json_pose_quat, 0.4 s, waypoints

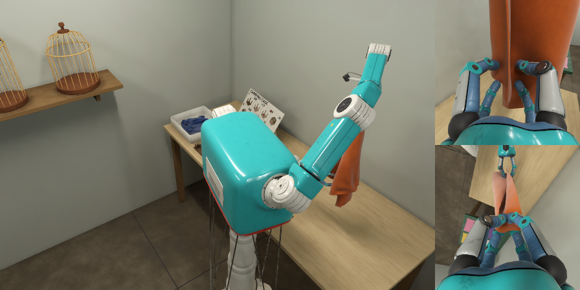R 480 -33 707, 1 1 -100, 100 -9 1, 0, tips 0 -7 123, 6 0 125, 0 6 125, -8 0 125. L 464 -5 330, 69 -72 -5, -50 -52 69, 40, tips 0 27 123, 26 0 123, 0 -27 123, -26 0 123. Base. Camera -420 -893 1353, 26 76 -59, 94 -34 -2
{"right": {"position": [0.480, -0.033, 0.707], "rotation": [0.001, 0.737, 0.676, 0.006], "gripper": 0.000, "thumb": [0.000, -0.007, 0.123], "index": [0.006, 0.000, 0.125], "middle": [0.000, 0.006, 0.125], "ring": [-0.008, 0.000, 0.125]}, "left": {"position": [0.464, -0.005, 0.330], "rotation": [0.487, 0.724, -0.019, 0.489], "gripper": 0.040, "thumb": [0.000, 0.027, 0.123], "index": [0.026, 0.000, 0.123], "middle": [0.000, -0.027, 0.123], "ring": [-0.026, 0.000, 0.123]}, "base": [0.000, 0.000, 0.000]}

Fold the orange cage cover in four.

{"right": {"position": [0.481, -0.034, 0.707], "thumb": [0.000, 0.015, 0.107], "index": [-0.027, 0.000, 0.095], "middle": [0.000, -0.029, 0.096], "ring": [0.027, 0.000, 0.096]}}
